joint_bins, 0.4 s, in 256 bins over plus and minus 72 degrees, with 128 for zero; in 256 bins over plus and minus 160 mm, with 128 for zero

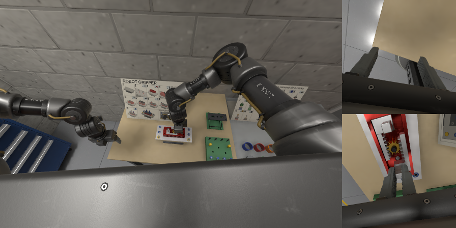R joints 84 -1 -127 100 -61 -10 -71, 396 -77 124, -2 -12 -99, 99 -14 0, 11. L joints 82 49 -123 127 -60 -27 -17, 336 317 151, 0 0 -100, 0 -100 0, 76. Torso joints 916. Base. Camera 117 -4 796, 51 -3 -86, -6 -100 0

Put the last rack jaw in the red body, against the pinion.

123 130 132 125 124 125 125 1 129 128 128 129 128 128 129 176 126 128 128 128
